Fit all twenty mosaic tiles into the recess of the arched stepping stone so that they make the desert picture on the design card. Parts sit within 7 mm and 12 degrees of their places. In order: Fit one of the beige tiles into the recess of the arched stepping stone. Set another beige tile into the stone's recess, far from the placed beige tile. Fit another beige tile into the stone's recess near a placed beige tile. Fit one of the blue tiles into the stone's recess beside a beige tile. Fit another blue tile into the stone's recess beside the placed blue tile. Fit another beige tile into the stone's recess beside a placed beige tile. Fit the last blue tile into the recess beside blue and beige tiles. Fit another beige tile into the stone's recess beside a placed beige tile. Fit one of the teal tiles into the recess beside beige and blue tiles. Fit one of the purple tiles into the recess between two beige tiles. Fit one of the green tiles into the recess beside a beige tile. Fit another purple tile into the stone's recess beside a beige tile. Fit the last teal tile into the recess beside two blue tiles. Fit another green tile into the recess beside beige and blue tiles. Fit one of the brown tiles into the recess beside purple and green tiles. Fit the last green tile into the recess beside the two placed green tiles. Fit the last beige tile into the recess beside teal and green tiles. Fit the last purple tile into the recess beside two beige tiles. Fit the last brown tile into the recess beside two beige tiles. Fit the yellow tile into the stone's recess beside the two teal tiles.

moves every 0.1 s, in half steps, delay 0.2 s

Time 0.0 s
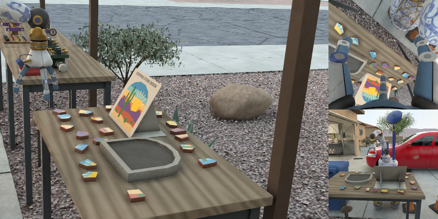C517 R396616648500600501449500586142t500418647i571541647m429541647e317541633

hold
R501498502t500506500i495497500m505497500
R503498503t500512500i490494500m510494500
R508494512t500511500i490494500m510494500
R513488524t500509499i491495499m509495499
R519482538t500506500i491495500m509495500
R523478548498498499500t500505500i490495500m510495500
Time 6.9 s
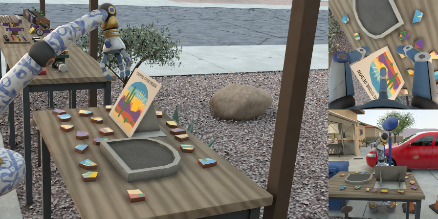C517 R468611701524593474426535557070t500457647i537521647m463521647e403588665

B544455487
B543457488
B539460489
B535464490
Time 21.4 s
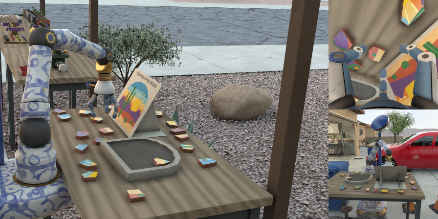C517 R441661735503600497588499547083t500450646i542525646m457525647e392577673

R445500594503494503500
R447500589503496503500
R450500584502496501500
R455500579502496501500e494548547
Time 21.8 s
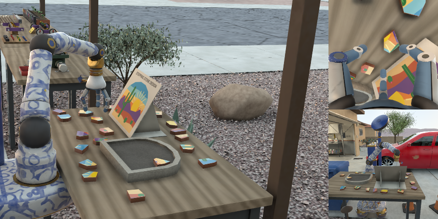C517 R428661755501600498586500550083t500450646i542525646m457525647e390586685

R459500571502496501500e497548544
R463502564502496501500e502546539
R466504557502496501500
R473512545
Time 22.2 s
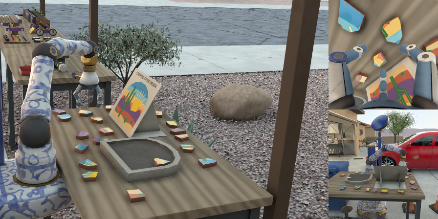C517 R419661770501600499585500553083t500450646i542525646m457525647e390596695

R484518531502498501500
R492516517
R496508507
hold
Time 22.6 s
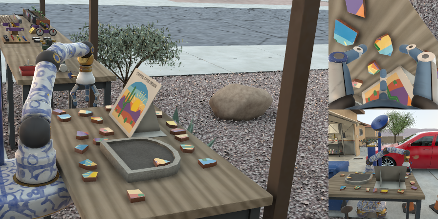C517 R415664777500600499584500554083t500450646i542525646m457525647e391603699

R500500500
hold
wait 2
R499512498t500505500i496497500m504497500
R498524499
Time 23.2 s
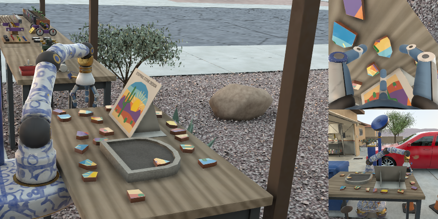C517 R415665777500600500584500554083t500450646i542525646m457525647e391603699

R496534499501498502500t500505500i496497500m504497500
R496538499t500505500i496498500m504498500
R497536497502498499500t500505500i496498500m504498500
R498530499t500505500i496498500m504498500
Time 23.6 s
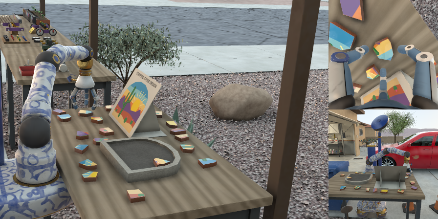C517 R414670777499600500584501555073t500456646i539522646m461522647e390603700

R499518498t500505500i496498500m504497500
R500510500t500505500i496498500m504497500
Rt500505500i496498500m505497500
R500500500t500505500i496498500m505498500
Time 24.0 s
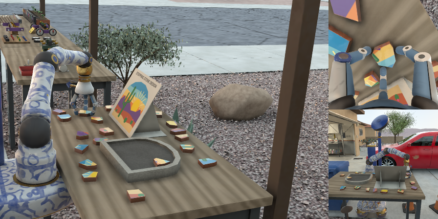C517 R414676777500600501583500555062t500462646i534520646m465520647e389603700

Rt500505500i496498500m505498500
Rt500499500i501500500m505498500
Rt500504499i495497499m505497498
Rt500511497i486491496m513492495
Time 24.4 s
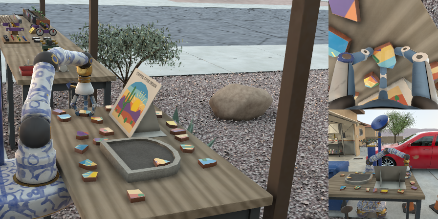C517 R414676777500600501583500555054t500466647i531519647m470518647e389603700

Rt500518494i478487491m520488491
Rt500518494i477487491m521487491
hold
R500496500i478487491m520488492
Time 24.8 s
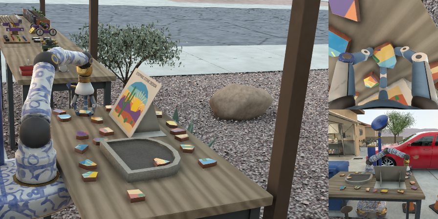C517 R414676777500600501583500555051t500467646i530518646m472516646e389603700

R500490500
R500476500
R501462498
R504446493
R511436487
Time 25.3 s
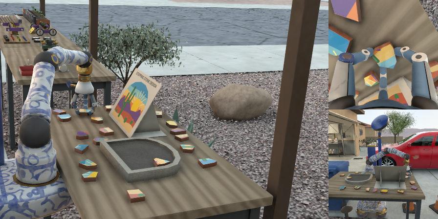C517 R414673777500600501583500555051t500467646i530518646m472516646e389602699

R520442474501498502500
R527458462501496502500e500464471
R534478449501496502500
R542492441500496500500
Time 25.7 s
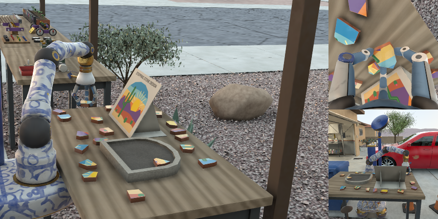C517 R417661773499600501583500556051t500467646i530518646m472516646e391596694

R550498431502494499500
R554498423502494499500
R558498416502494501500
R563498412501494502500
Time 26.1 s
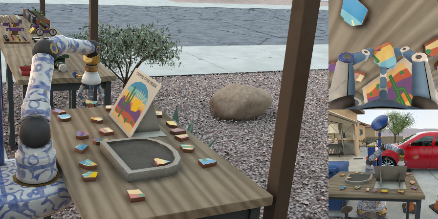C517 R426660760499600503581499559051t500467646i530518646m472516646e392586684

R566498407501492502500e517462450
R566498407500492500500
R566498406502492499500
R567498405502494499500
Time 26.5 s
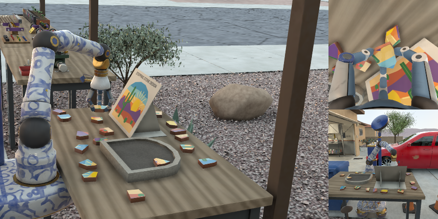C517 R439660742497600505578499563051t500467646i530518646m472516646e396577673

R567498405502494501500
R566498407501494502500
R566498407500492500500i479486491m519488492
R567500405500492500500e521490470
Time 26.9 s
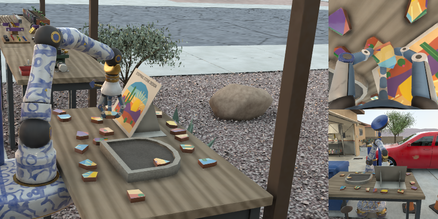C517 R454660722496600507574498567051t500467646i530518646m472516646e402571662

R566500407502494499500e520494476
R567500409502494501500
R567498409502492501500
R564498408500494500500
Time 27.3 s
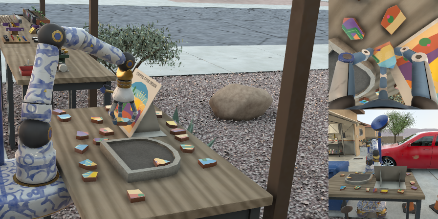C517 R468660703496600508571497571051t500467646i530517646m472516646e407570656

R558500416500494500500
R551502428502494499500
R540510448
R525514464500498500500
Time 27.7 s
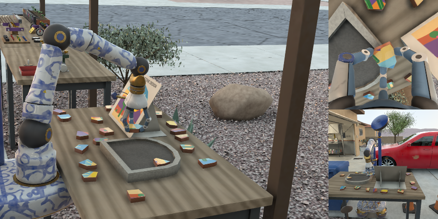C517 R481660685495599510567496574051t500467646i530517646m472516646e413570654

R512514482
R505508495
hold
R500500500
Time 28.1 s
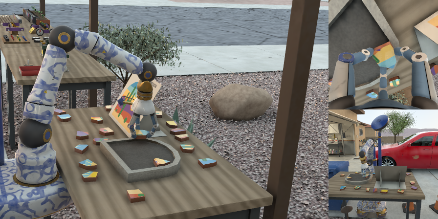C517 R486662678494599510566496575051t500467646i530517646m472516646e416571655

hold
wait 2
R502502501
R506506500500502500500
R506508500
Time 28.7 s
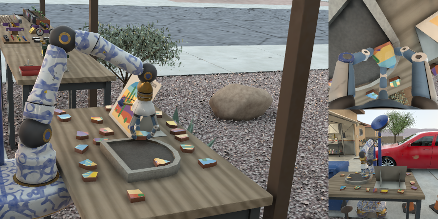C517 R486663678494599510566496575051t500467646i530517646m472516646e416571655

R504508501
R500514500e502506514
R500520500
R500518500
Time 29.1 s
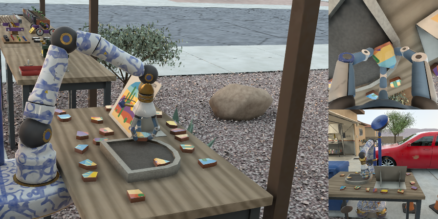C517 R487665678495599510567496575051t500467646i530517646m472516646e417572657

R502514499
Ri479485491m518487493
R499502502
R499500502
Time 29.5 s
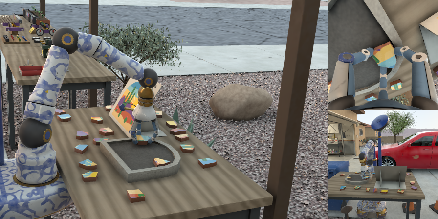C517 R487668678494599510567496575051t500467646i530517646m472516646e418573659

R501500502t501518493
hold
hold
hold
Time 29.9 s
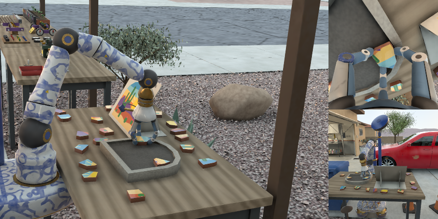C517 R487669679495599510567496575050t500467646i530517646m472516646e418573659

R500498500t500509497i489492496m509494497
R500496500t500500501i499500500m501500500
Rt500499500i501500500m499500500
Rt500499500i501501500m499501500
R500496500t500499499i501501500m499501500
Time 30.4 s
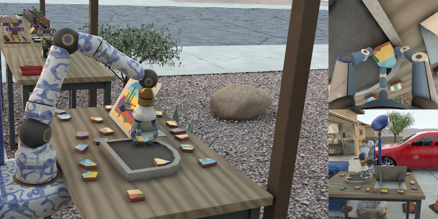C517 R487668679495599510567496575054t500465647i531518647m471517647e418573659

R500490500t500498500i502501500m498501500
R500480500t500492500i507504500m492505500
R499472496t500490500i508504500m491506500
R499472482498506501500
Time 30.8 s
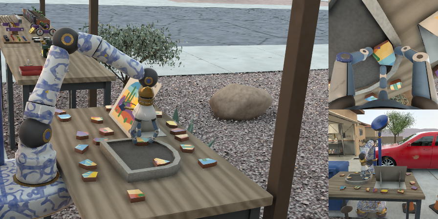C517 R487666679495599510567496574060t500462647i534519647m468518647e417573658

R500476463498510501500i503502500
R500484440498516501500m498501500
R499492419496522501500
R499498403496528501500
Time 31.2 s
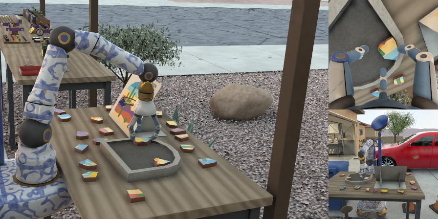C517 R487661672495599510571497570075t500454646i540523647m461523647e415570653

R500500392494530502500
R500500386494532502500
R500500386494534502500e501496479
R498500385494534500500e504498484
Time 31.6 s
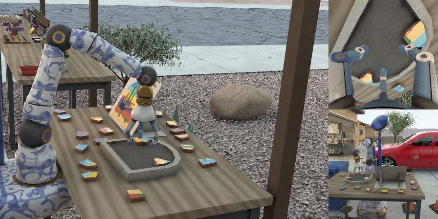C517 R487661650496600508585499553076t500454646i540523647m460523647e414568646

R498498387494532500500
R500498386494532500500
R500500384494532500500
R500500386494532500500
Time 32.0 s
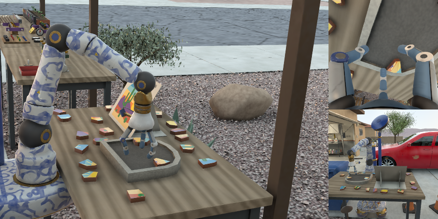C517 R487661625498600505595500531076t500454646i540523647m460523647e416568642

R500500386496532499500
R501500388496532499500e550518501
R499500390496532499500e555520497
R500500402494528500500
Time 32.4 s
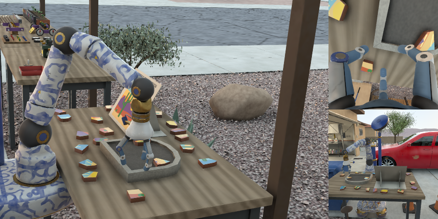C517 R488661598499600503600501505076t500454646i540523647m460523647e425571642

R499504413496524499500
R499512436496518499500
R501518458498512499500
R501516481
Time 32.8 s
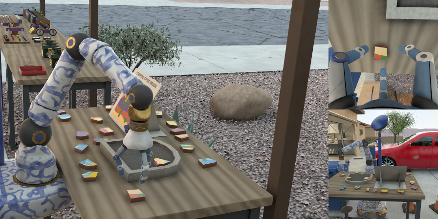C517 R488662583499600501600501490076t500454646i540523647m460523647e435575639

R500510492
hold
hold
R501500502
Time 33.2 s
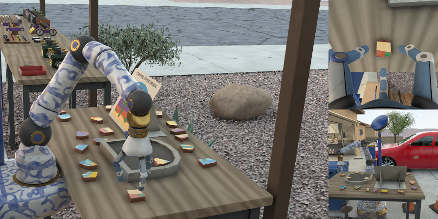C517 R488665580500600500599500488076t500454646i540523647m460523647e437576638

hold
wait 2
R499510498t500505500i496498500m504497500
R501522498
R502534499499500498500t500505500i496498500m504497500
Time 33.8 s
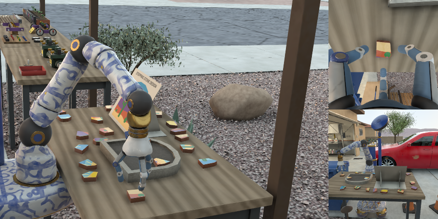C517 R488665580500600500599500488076t500454646i540523647m460523647e437576638

R502540499t500505500i496498500m504498500
R501538498t500505500i496497500m505498500
R502532499t500505500i496497500m505498500
R500518500t500505500i496497500m504497500
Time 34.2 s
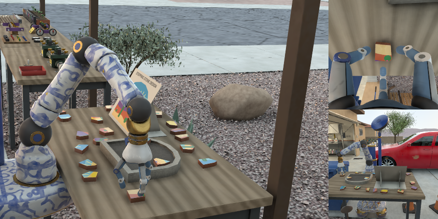C517 R488672580501600500599499488064t500461646i535520647m465520647e441578637

R500508500t500505500i495498500m504497500
R500504500t500505500i495498500m504497500
Rt500505500i495498500m505498500
Rt500505500i496497500m502499500
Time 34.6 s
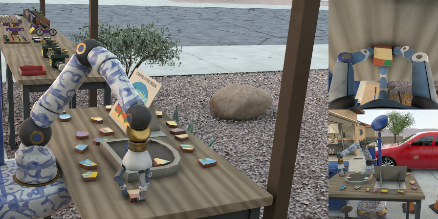C517 R488676580501600500599499488051t500467646i530517647m471517647e442578637

Rt500503499i496497499m505497499
Rt500509497i487492495m513492495
Rt500516494i479488491m521488491
Rt500517493i478487490m522487490
Rm521488490
R500498500
